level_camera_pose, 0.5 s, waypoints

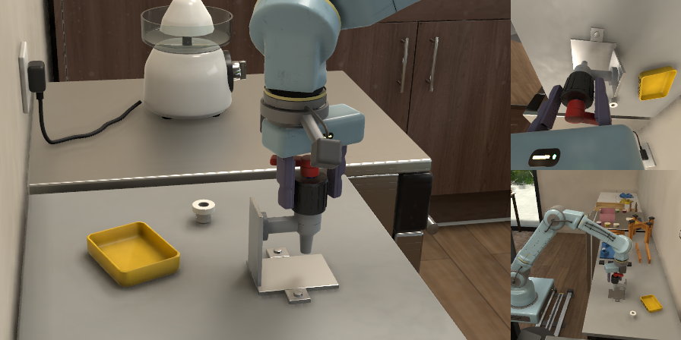R 48 391 814, 1 100 0, -87 0 -49, 50. Camera 495, 1 41 91, 100 -3 0
R512598454501600500413500451050

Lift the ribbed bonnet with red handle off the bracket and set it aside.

R512598460500600499418500557050
